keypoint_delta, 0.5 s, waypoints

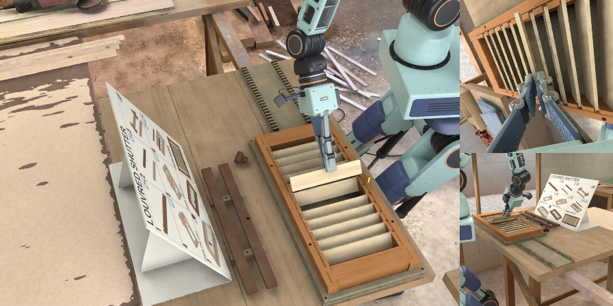R 206 966 873, 19 77 -60, -23 63 74, 4. Camera 1056, -2 73 69, 100 2 0

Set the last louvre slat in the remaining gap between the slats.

R503510488498501502500496495
